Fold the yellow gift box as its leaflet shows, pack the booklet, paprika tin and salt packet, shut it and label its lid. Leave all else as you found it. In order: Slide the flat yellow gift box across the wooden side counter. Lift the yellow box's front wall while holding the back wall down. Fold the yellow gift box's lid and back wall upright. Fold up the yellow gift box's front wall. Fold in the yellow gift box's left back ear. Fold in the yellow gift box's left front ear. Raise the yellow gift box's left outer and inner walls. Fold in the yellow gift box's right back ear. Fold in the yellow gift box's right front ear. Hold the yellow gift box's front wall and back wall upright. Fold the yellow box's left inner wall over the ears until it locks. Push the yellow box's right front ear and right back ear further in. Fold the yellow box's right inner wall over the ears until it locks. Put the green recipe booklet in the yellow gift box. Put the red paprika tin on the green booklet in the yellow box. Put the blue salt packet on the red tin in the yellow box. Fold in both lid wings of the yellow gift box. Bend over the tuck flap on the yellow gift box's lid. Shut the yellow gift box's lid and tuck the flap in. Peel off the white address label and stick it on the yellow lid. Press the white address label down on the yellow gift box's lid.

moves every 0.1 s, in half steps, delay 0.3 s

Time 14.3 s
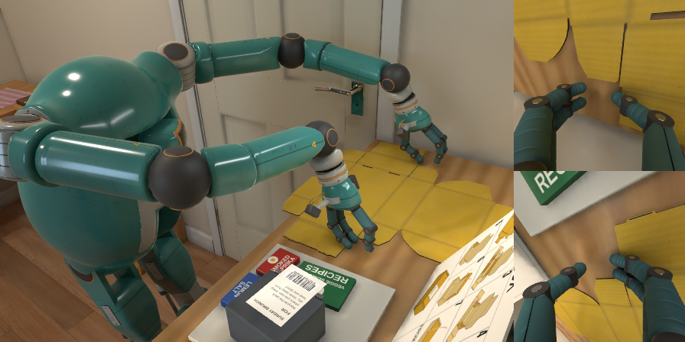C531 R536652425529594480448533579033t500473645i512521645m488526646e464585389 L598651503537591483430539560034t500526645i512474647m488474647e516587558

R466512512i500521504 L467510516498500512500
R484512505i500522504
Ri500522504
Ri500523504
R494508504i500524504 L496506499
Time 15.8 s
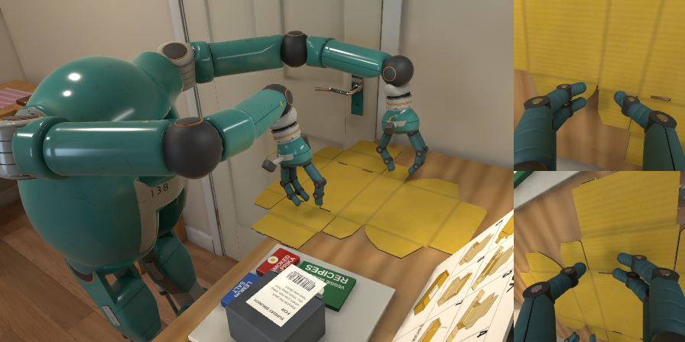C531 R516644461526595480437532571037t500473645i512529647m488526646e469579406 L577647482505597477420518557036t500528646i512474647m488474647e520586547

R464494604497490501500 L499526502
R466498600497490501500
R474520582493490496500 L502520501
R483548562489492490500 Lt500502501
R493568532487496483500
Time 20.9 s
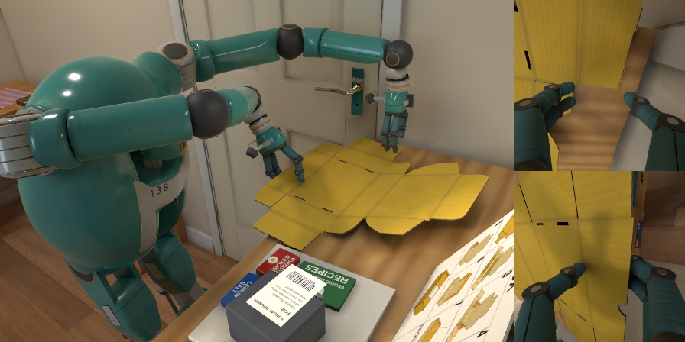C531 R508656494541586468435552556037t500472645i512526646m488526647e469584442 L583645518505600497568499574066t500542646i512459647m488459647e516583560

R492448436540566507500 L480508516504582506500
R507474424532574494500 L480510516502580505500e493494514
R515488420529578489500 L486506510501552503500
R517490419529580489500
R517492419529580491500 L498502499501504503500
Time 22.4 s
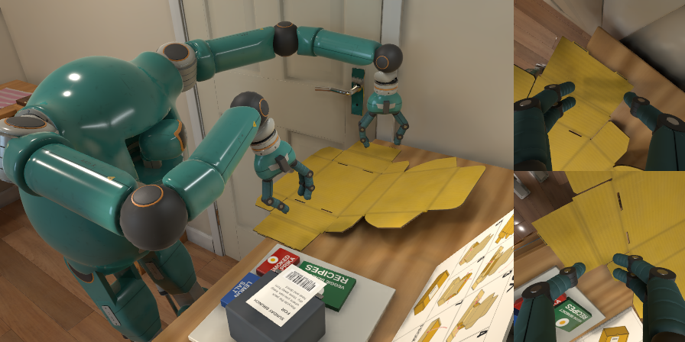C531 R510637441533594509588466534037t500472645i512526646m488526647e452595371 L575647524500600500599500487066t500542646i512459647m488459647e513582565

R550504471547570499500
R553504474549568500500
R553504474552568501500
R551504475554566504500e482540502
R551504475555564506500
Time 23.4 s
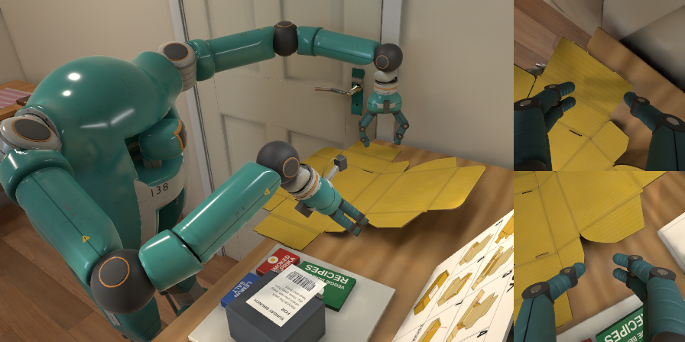C531 R536638423558575532540508409037t500472645i512526646m488526647e441618369 L575647524500600500599500487066t500542646i512459647m488459647e513582565

R515504494510510501500
R500500500
hold
R501504503 L500502500
R507516517500504500500 L498518495500504500500
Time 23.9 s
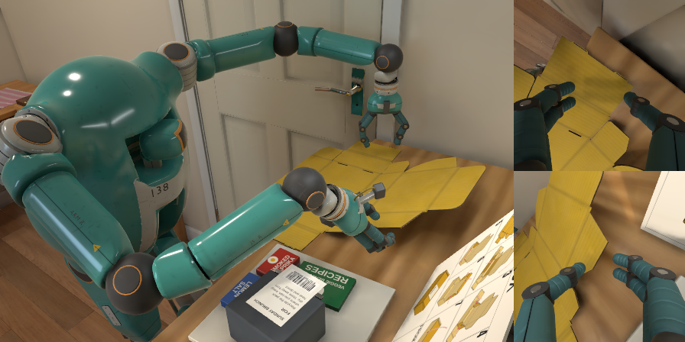C531 R547640419563568537514537408037t500472645i512526646m488526647e443622374 L576647524500600500599500487066t500542646i512459647m488459647e513582565

R513530536500506500500 L492536491500508500500
R521526543 L494538494
R528508541498502499500 L497530497
R521500526 L498520499
R508502509
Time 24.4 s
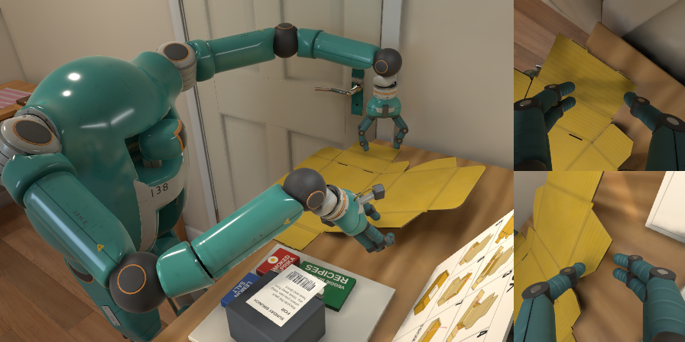C531 R549644424564568535512537408037t500472645i512526646m488526647e446624379 L574652522500600500599500484066t500542646i512459647m488459647e513584565

L500520500
hold
hold
hold
R504498499 Lm500501501
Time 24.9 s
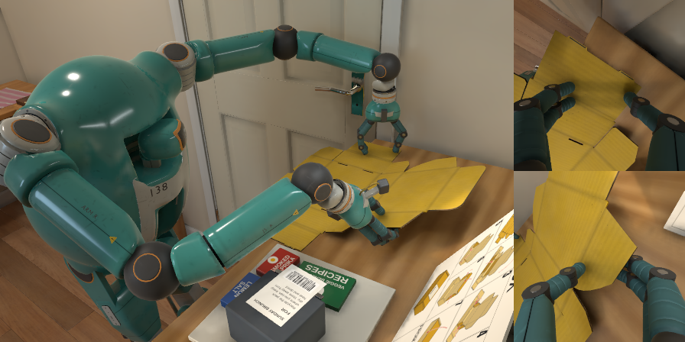C531 R552645428564568535511536407037t500472645i512526646m488526647e448623382 L575653522500600500599500484066t500542645i512459646m488459646e513585565

R506496500
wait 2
R504500499
hold
R504490508498498499500e506488496 L498524499
R502468520496494501500 L498530499m500501502
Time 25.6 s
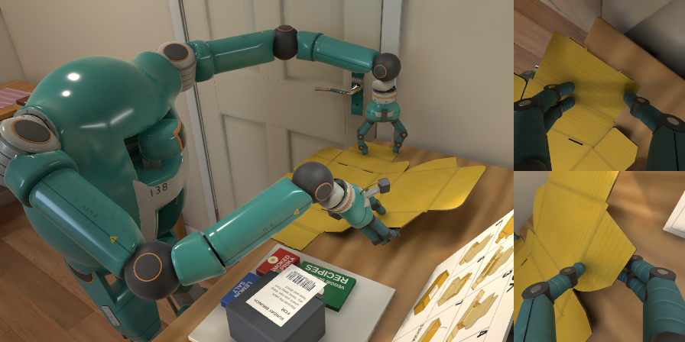C531 R553644428564568534512536407037t500472645i512526646m488526647e449623382 L575653522500600500599500484066t500542645i512459646m488458646e513585565

R494448530487484502500 L498534499
R476438532474468502500 Lm500502502
R461440529466456501500
R450448527462450500500
R448462529460446499500i500499501
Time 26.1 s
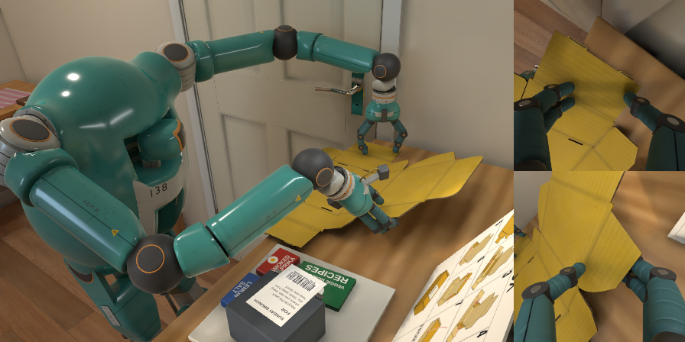C531 R551636433561571535520529406037t500472645i512527646m488526647e453615381 L575653522500600499599500484066t500542645i512459646m488458646e513585565

R449474527460444499500 Lt500500501i500499501
R452482524463444498500i500498500
R455488520465442497500
R458494517466442495500i500496499 Lt500501501
R463498515467440493500
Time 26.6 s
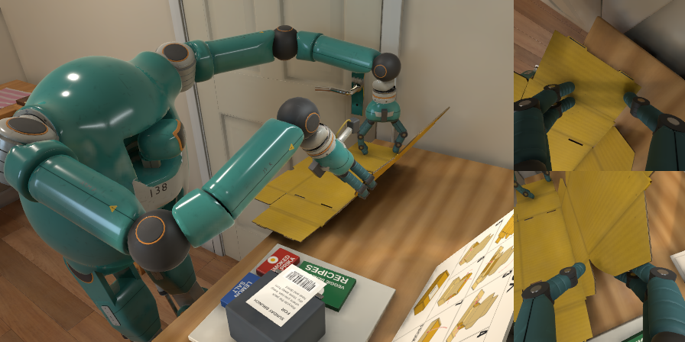C531 R536625440545583533564496423038t500472645i512528647m488526647e456603379 L575653522500600499599500484066t500542645i512459646m488458646e514585565

R470502513468440493500i500495499e506470500
R474504514470440494500
R478506514470438494500i500495499 Lm500503502
R485508514472438497500
R490510518473438497500i500496499
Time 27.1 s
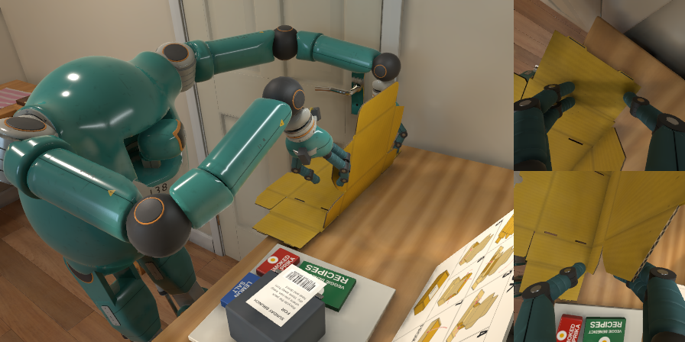C531 R524624444533590527593474474037t500472645i512527647m488526647e457596379 L575653522500600499599500484066t500542646i512459647m488458646e513585565

R495514521473436497500
R502516526477436500500 Li500499500
R508520532477438505500i500499500
R512524540478444507500
R516528546483456507500i500502500
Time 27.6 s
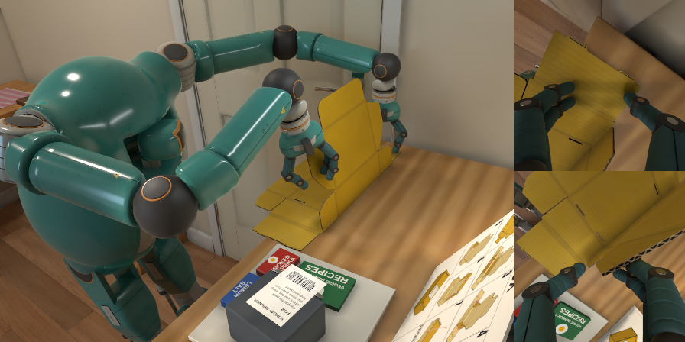C531 R520627449522595520588472538035t500472645i512523646m488526647e461591385 L575653522500600499599500484066t500542646i512459647m488459647e513585565

R515530548487470508500i500503501
R514532545489480507500
R511528536490488505500i500504501
R507516517i500504501
Ri500504501
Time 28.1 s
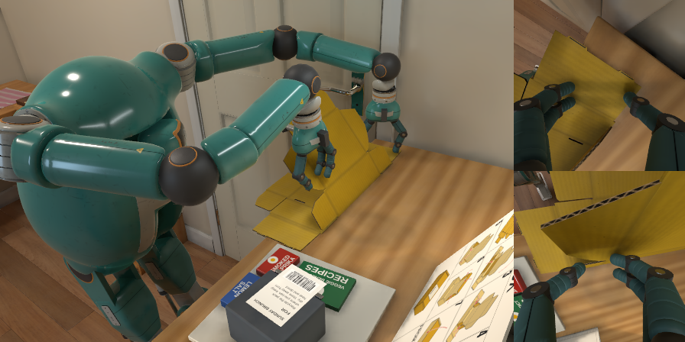C531 R522634460509599511566486574035t500472645i512523646m488526647e468589402 L575653522500600499599500484066t500542646i512459647m488459647e513585565

Ri500504501
Ri500504501 Lt500501500i500498500
Ri500504501 Lm500503501
hold
hold
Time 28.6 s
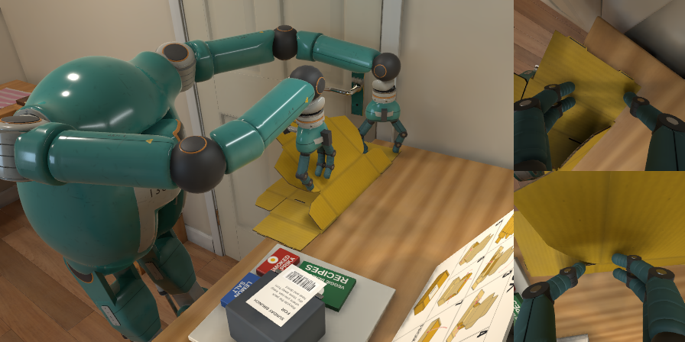C531 R523636463507599508563489577037t500472645i512526647m488526647e469589405 L575653522500600499599500484066t500542645i512459647m488459647e513585565

hold
hold
hold
hold
hold
Ri500501500 Lm500503502
hold
hold
hold
Lt500501501
hold
hold
Ri500500501
hold
Ri500500501
Ri500500499
R504504501i500500499
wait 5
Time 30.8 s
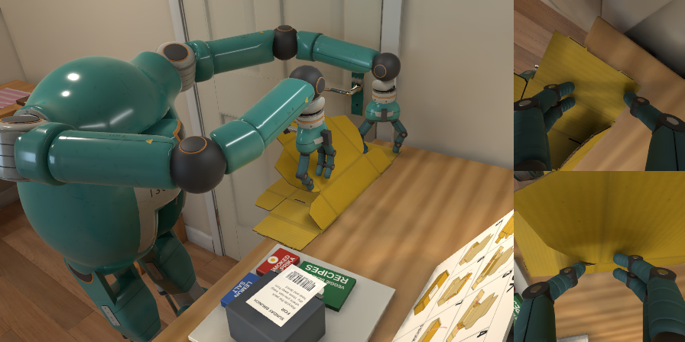C531 R523636463507599508564489576037t500472645i512527646m488526647e469589405 L575653522500600499599500484066t500542646i512459647m488459646e513585565

R501492485505508498500
R495470454513522492500i500499501
R492458432520542490500e469500400
R491462434526562492500 Lm500504502
R498474451527574495500
R507482467530578500500
R517488476532576505500i500499499
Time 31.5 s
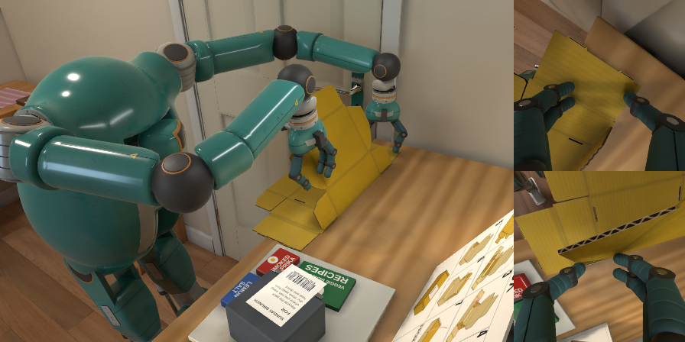C531 R520628451518597518582475551037t500472645i512527647m488526647e463590387 L575653522500600499599500484066t500542646i512459647m488459646e513585565

R525492481533576507500
R531496479531572509500 Lt500501500i500500501
R532498469528560505500
R521502450515534501500
R501504424491490495500
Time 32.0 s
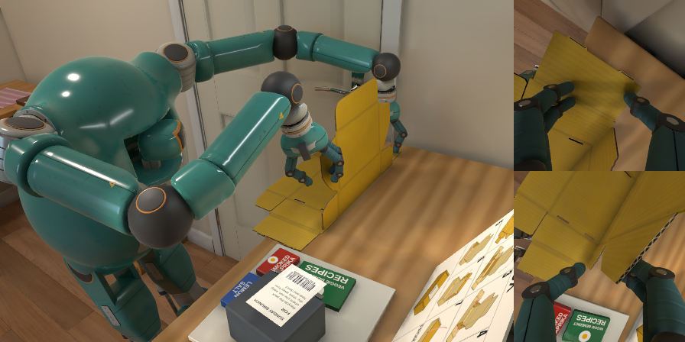C531 R524624444532591526593474476037t500472645i512526646m488526647e457596379 L574653522500600499599500484066t500542646i512458647m488459647e513585565

R491504429479468493500i500501500
R494504462486480497500
R501504492 Lm500503501
Lt500500501i500500499
hold
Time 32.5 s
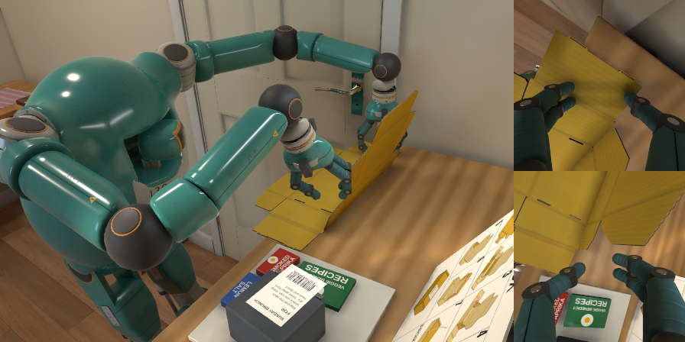C531 R524624429535590524592470477037t500472645i512526646m488526647e451596370 L574653522500600499599500484066t500543645i512459647m488459647e514585565

hold
Lm500503501
R506506500
R508508501 L500536500502500501500
hold
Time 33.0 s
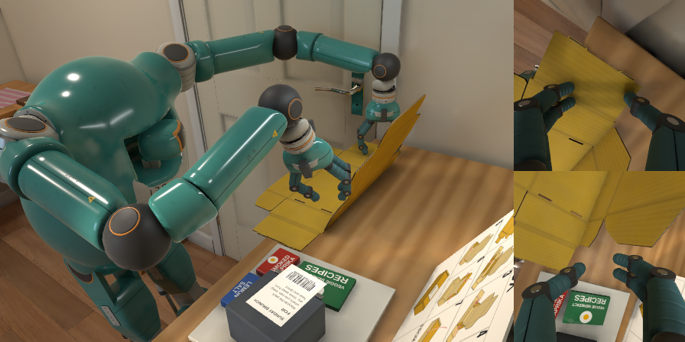C531 R524624429535591524593470477037t500472645i512526646m488526647e451596370 L574653522500600499599500484066t500542646i512459646m488459646e513585565

Li500500501m500503502
hold
L498534499t500499500i500501501m500504502
R496512501491482501500e499490497 L497510497502498501500t500491500i500509500m500510501
R484524499478458503500 L496470494t500488500i500512500m500512500
R470528507470442502500 L487448476498480495500i500512500m500512500
R455528525468438500500 L471450456493458489500t500498500i500502500m500502500
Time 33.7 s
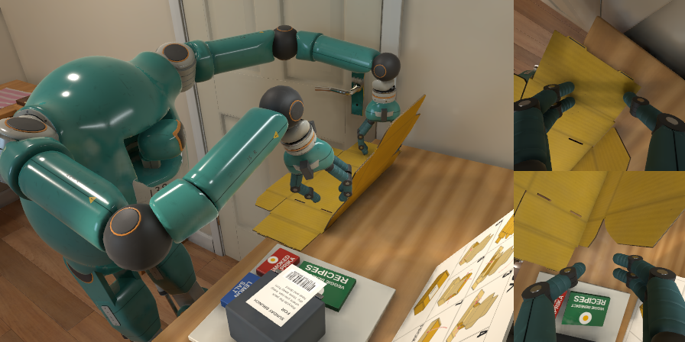C531 R524625429534591523593470479037t500472645i512526646m488526647e451596370 L574653522500600499599500484066t500542646i512459647m488459647e513585565

R443530544468438500500 L459474441491444490500t500489497i500509498m500509498
R436528556466438499500 L459492435488438492500t500496500i500504500m500504500e496488507
R440528570468446500500 L460504433486436493500t500491498i500507499m500507499e496492505
R447528581474458502500 L457506434486436493500t500485495i500512497m500512497e497498503
R454526590482472504500 L457506434483436494500t500501500i500500501m500499500e501502498
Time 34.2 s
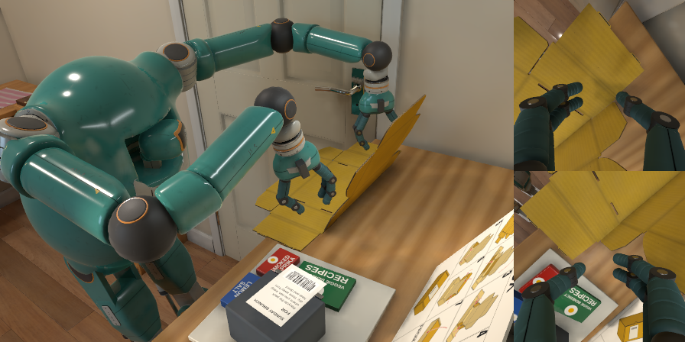C531 R513632436524596512588473539037t500472645i512526646m488526647e454593374 L567642512507600495598494517039t500528645i512472646m488472646e511579569

R465526596486484504500 L457508434480438495500t500505502i500497501m500497501
R471524598488490504500 L465522448484450499500
R473522598490492505500 L478540467489466501500
R473524598490492503500 L487538483494482500500
R470524600490492503500 L496518494
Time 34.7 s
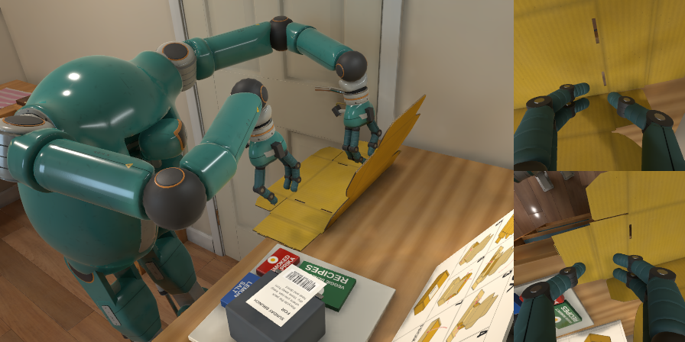C531 R501638459521598499572486568037t500472645i512526646m488526647e465592394 L556643494517598486572497569031t500524645i512476646m488476646e511580568

R471522598489492502500
R471524598489492502500
R481540586489492501500 L500504500
R494564566489494494500
R507584542489498490500
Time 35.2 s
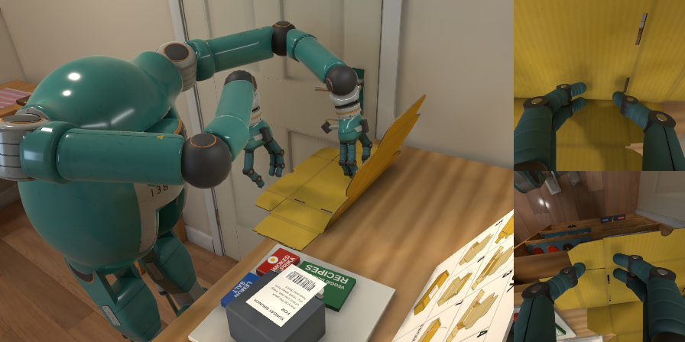C531 R493644487518598489567496574037t500472645i512526646m488526647e470592423 L554649490519597485564500577035t500527646i512474646m488474647e512582568

R514594526488498485500e486530554
R514572513492498487500
R507532504
hold
hold
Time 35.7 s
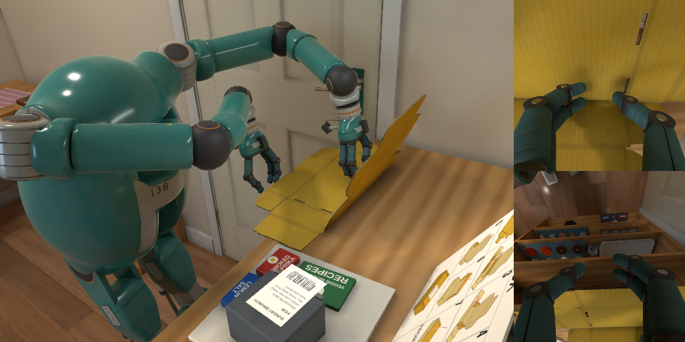C531 R494664500525594478564501577037t500472645i512526646m488526647e467599441 L554649490519597485564500577035t500527646i512474646m488474647e512583568

hold
hold
hold
R496500501 L500504500
hold
hold
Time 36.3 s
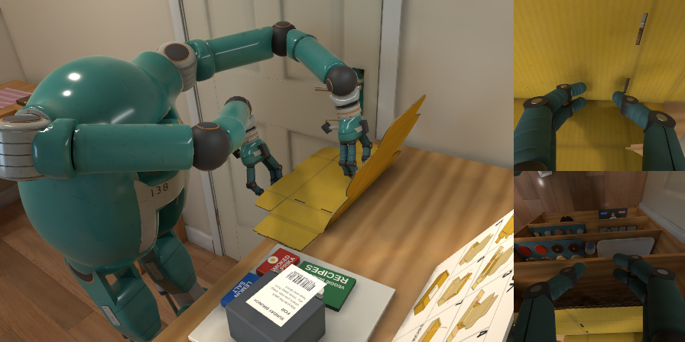C531 R494666500527594478564500577037t500472645i512526646m488526647e467599441 L554649490519597484564500577035t500527646i512474646m488474647e512583568

hold
R509500492491500489500 L499512502
R518502485482500479500 L497526503
R521502482483500481500 L497532503
R521496482489500488500 L497530503
R515478486494500494500 L498532506502498501500i500498502
